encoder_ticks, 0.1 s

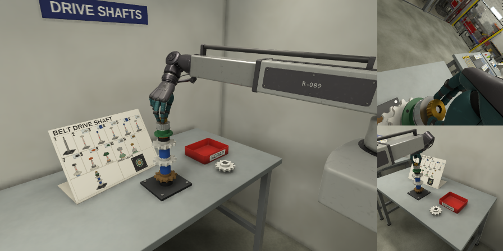R joints -17 94 233 38 -99 -106, 671 308 304, 9 8 -99, -58 82 1, 28, tips 15 28 121, 23 70 123, 6 71 122, -8 28 64, -17 31 57. Torso joints 693. Base. Camera -82 680 560, 79 -51 -33, -55 -84 -1
1853,3118,233,2483,923,841,28,15,28,121,23,70,123,6,71,122,-8,28,64,-17,31,57,693,0,0,2048

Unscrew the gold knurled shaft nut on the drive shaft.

1842,3115,269,2459,802,685,13,16,47,114,22,60,121,6,61,120,-8,28,64,-16,31,57,693,0,0,2048
